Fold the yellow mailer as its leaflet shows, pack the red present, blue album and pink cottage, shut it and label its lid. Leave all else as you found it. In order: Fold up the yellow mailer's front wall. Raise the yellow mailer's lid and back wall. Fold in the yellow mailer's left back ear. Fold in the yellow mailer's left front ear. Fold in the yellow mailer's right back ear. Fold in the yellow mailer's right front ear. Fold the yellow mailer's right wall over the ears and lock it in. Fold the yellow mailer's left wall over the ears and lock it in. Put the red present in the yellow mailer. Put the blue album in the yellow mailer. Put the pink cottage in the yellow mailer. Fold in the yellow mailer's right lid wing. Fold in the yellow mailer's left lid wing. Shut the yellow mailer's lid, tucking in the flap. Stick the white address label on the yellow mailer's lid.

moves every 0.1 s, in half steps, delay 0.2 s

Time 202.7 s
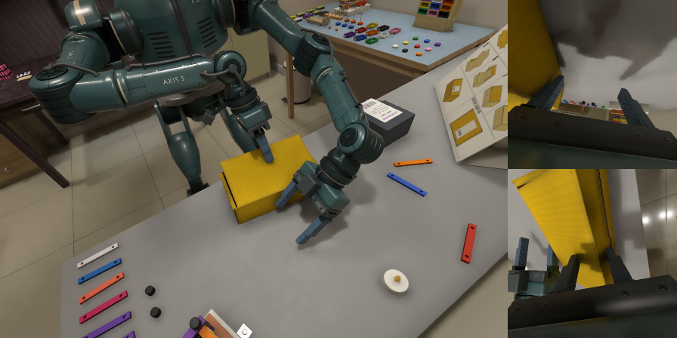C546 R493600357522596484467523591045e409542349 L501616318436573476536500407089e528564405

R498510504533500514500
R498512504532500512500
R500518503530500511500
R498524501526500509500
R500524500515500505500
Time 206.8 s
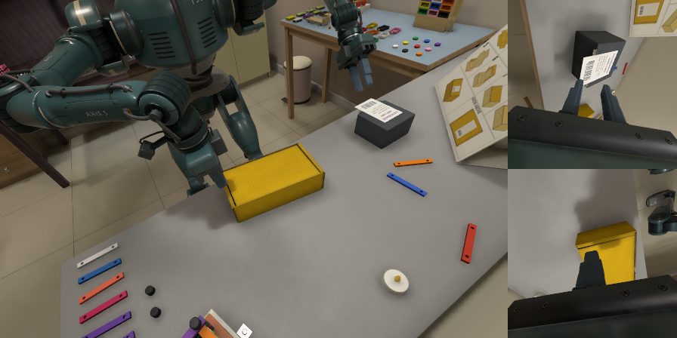C546 R470594332516598507466499594000e388542345 L566597412518561423532422446030e543538525

L496506501
hold
hold
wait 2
R500498503
hold
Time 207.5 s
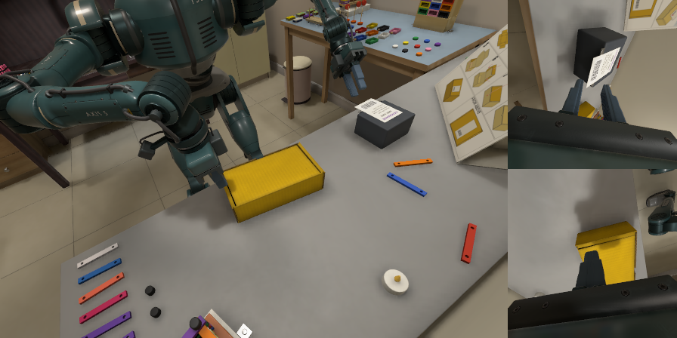C546 R470594332516598507466499594000e388542345 L564599413518555419529418450030e541541527

hold
hold
L509512486
L516522473
L518524469
L515518474
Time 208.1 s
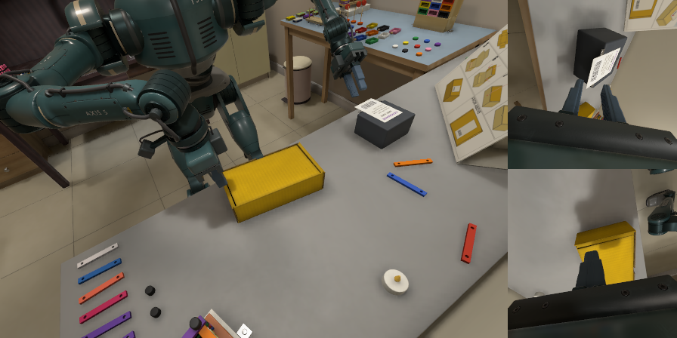C546 R470594333516598506466499594000e388542345 L565601411518556419529418450030e544543524

L509508486
L505502496
hold
hold
L500500500500500500470
hold
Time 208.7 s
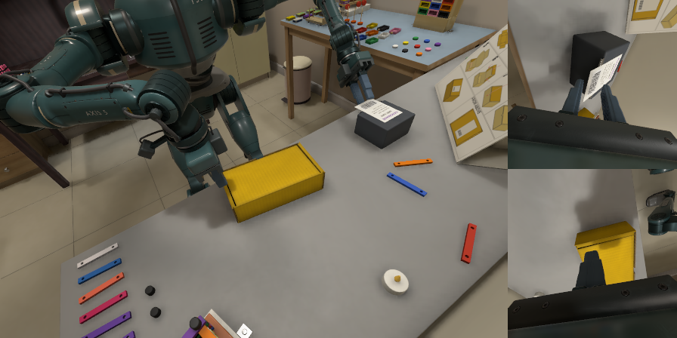C546 R470594333516598507466499594000e388542345 L568604407518556419529418450030e547545520

hold
hold
hold
hold
hold
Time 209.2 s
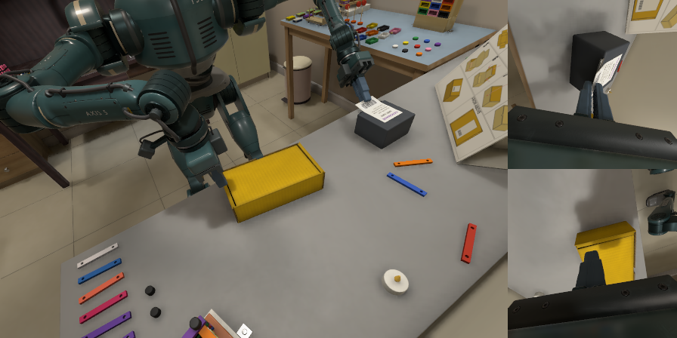C546 R470594333516598506466499594000e388542345 L568603406518555418528417451003e547545521

hold
L498502504
L498482504
L498456501
L502432493e497476505
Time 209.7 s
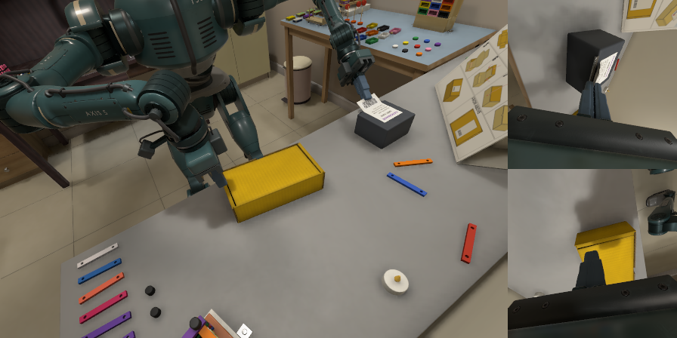C546 R470594333516598507466499594000e388542345 L568602406518555418528417451000e547544521

L507432486
L513442478
L511462480
L506482489
hold
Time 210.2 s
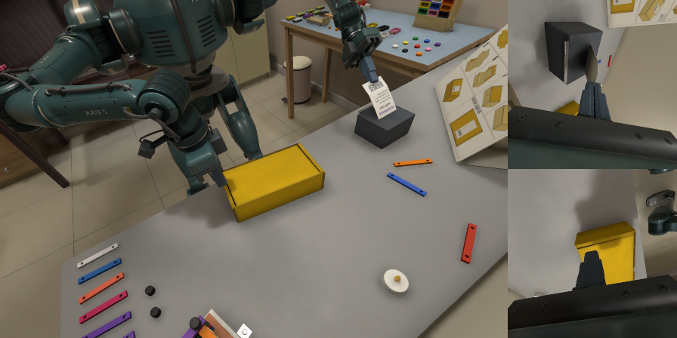C546 R470594333516598507466499594000e388542345 L570586403518556419529418450000e547539520

hold
L482500479504504502500
L459500456510508505500
R500500500 L442500436515512508500
L431500430515514508500
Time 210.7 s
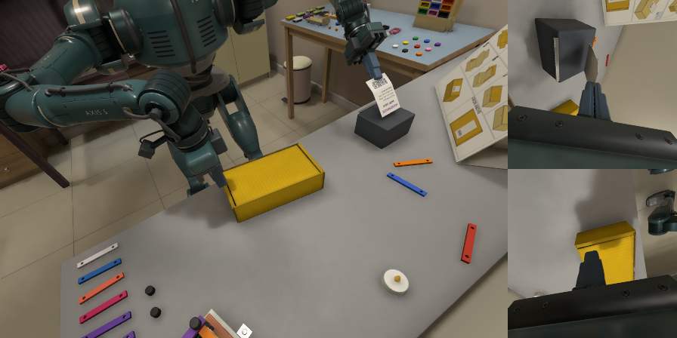C546 R470594333516598506466499594000e388542345 L568584399516558420529420448000e551540516

L425500430515512508500
L425500433514510507500
L422500435510510505500
L419500441505508503500
L411500447504506502500
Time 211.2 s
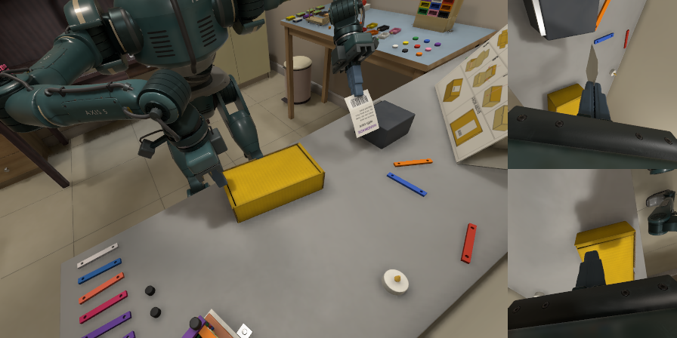C546 R470594333516598506466499594000e388542345 L546585379502569428527430434000e564541491

L410500451
L408502455497502500500
L407502457e502504402
L407502457496500498500
L407502457495500497500
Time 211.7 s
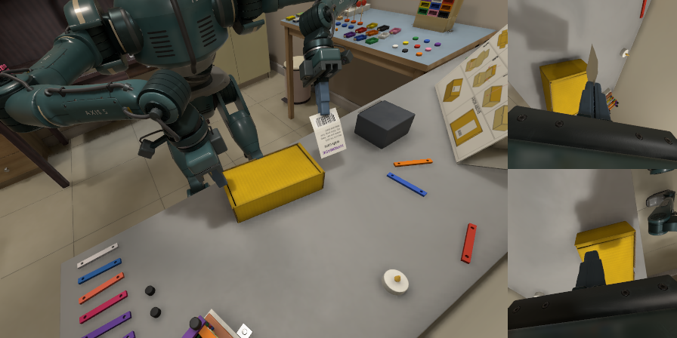C546 R470594333516599506466499594000e388542345 L524585367499570428525431432000e567543465

L405504458493500498500
L406504460493500498500
L406508460490500498500e455516393
R507500502 L413514464489500496500
R539502511 L438530487488500495500
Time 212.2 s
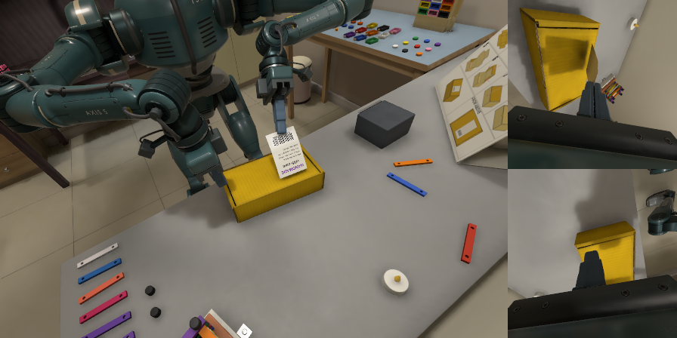C546 R470594333516598506466499594000e388542345 L498586355501566425524427436000e559547435

R574502521498498501500 L470548511488500495500
R589506526 L487554519489500496500
R585512524497500503500 L493552519493500498500
R563536517495500507500 L495544515496500498500
R539554511495498510500 L496536511496500498500
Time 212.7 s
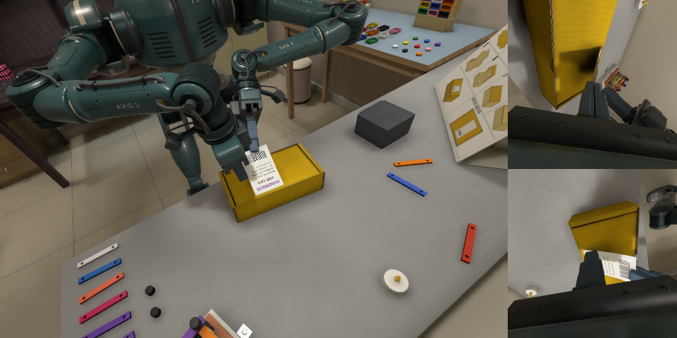C546 R486595337515599506465499594000e406543348 L486597355504557418521419445000e553558428

R517548504 L498522504
R503530500498500501500 L498506501
R499520498
R500518500
hold
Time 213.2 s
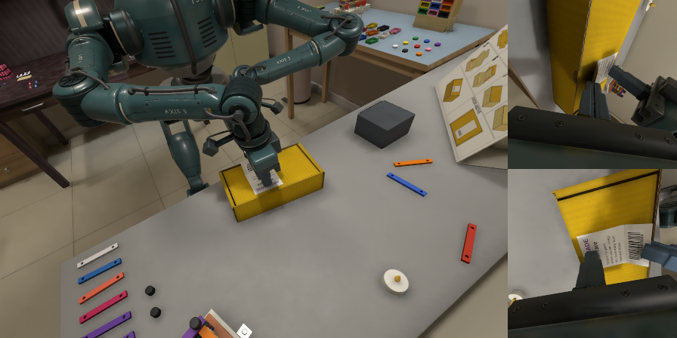C546 R493605339510599504464500593000e414547351 L485603356504555417520418447000e553562429

R500514500
hold
hold
L500498500500500500514
L500494500
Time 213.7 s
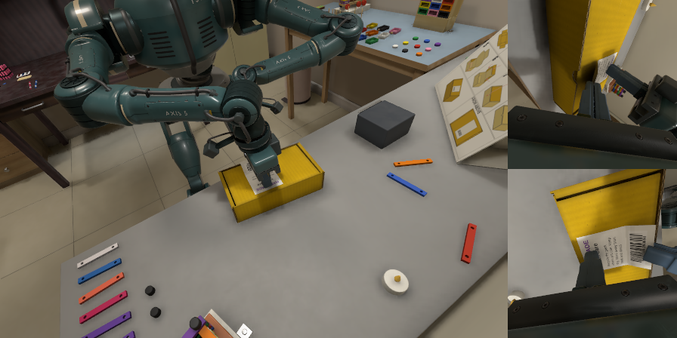C546 R493605339510599503464500593000e414548351 L485603356504555417520418447000e553562429

L500494500
R500510500 L498492504
R500494500 L498486515507500502500
R500480506 L497478530515500505500
R489478530e482482492 L511468530520502511500e523456520
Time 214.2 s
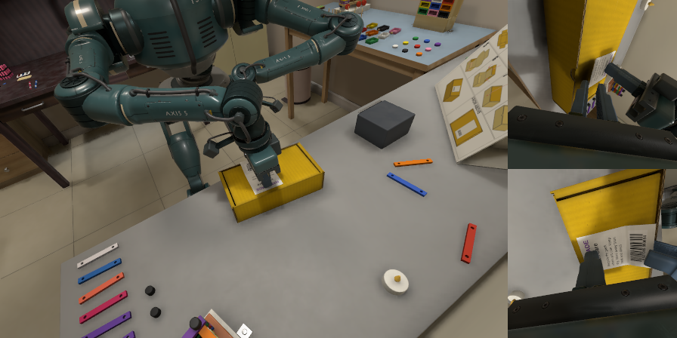C546 R493605339509599503464500593000e414547351 L485601357504556417521418446014e553561429

R479492552 L529462528526502517500
R485510540 L548464527530502522500
R495518515 L560470530531502523500
R498520501 L572472530529502525500
R499516498 L579472529528502523500
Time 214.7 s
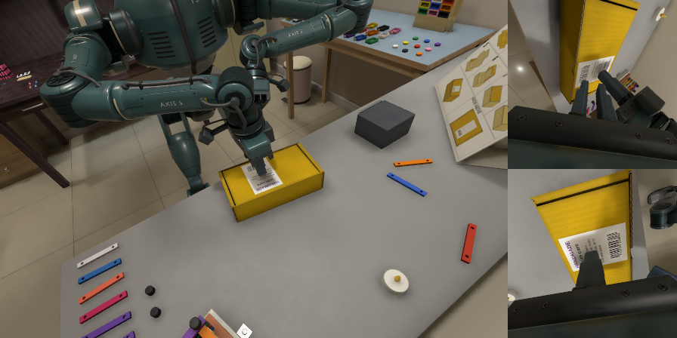C546 R490604347510599504464500593000e410546350 L494591366492575434531439427014e562548443

R502494499 L587474527530500522500
R498476504 L590478525530500522500
R489478530 L577482521523502517500
R479494552 L561488516516502512500
R485510540 L536496508
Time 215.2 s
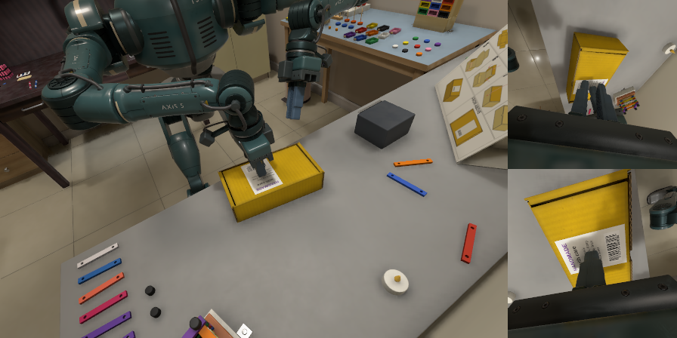C546 R489603348510599504464500593000e408546349 L515585372476585453540465415014e567541464

R493518514
R500520503
R500520500e503500500
Re503498500 Le500496500
R502508499 L500500500501500502500
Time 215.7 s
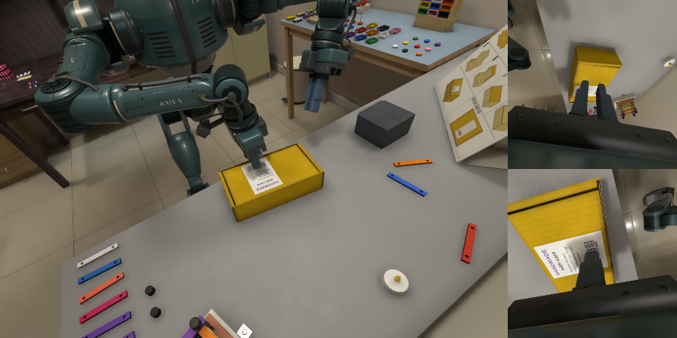C546 R487606355510599504464500593000e407547349 L522584374473587458541471413014e567542466

hold
hold
R499488498500500500540 L500500500500500500540
R495466497500500500540 L500500500500500500540
R482440492500500500540 L500500500500500500540
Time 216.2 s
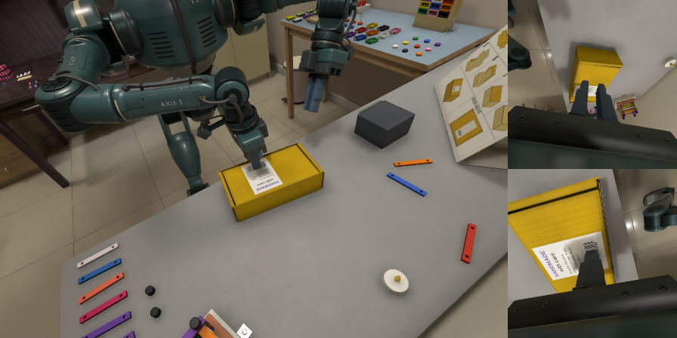C546 R487606355510599504464500593000e407547349 L522584374472587458541472413014e567541466

R468428491500500500540 L500500500500500500540
R447434485500500500540 L500500500500500500540
R433448481502500499540 L500500500500500500537
R423462479502500499540e426476491
R422472480501500502533e424482495
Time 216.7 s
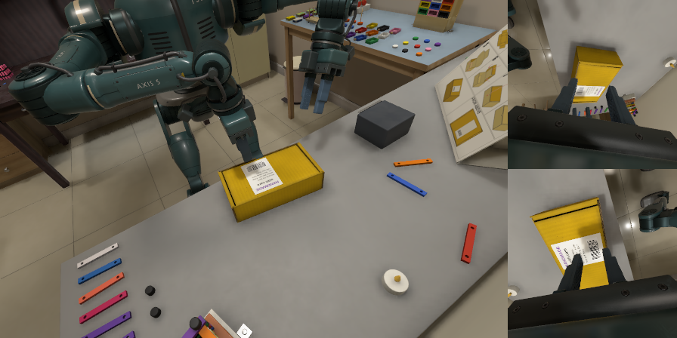C546 R477590352510599503464500593043e395539346 L522584374472587458541472413057e567541466

R432484483
R446492484
R468498491
hold
hold
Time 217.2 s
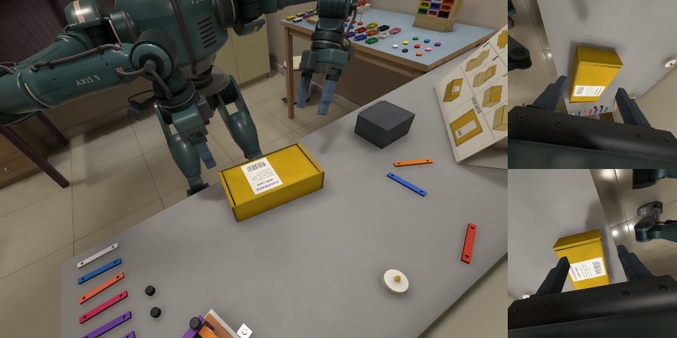C546 R459585347510599504464500593080e379537345 L522584374472587458541472413081e567541466

hold
hold
hold
hold
hold
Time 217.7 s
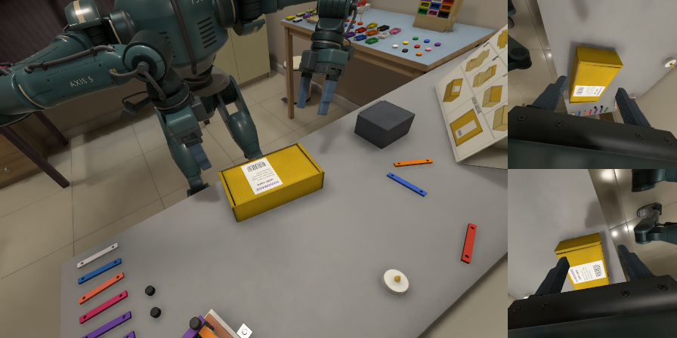C546 R459585348510599504464500593080e379537345 L522584374472587458541472413081e567541466

hold
hold
hold
hold
hold
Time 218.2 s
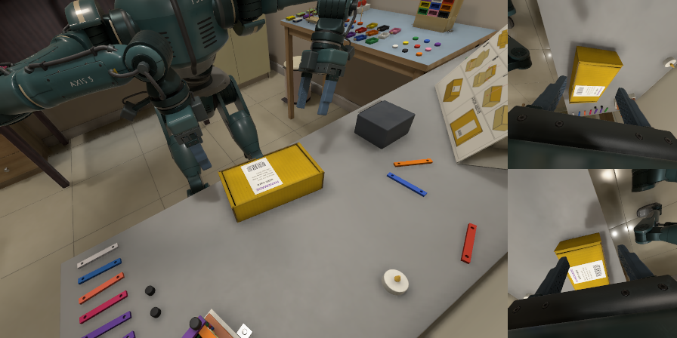C546 R459585347510599504464500593080e379537345 L522584374472587458541472413081e567541466

done
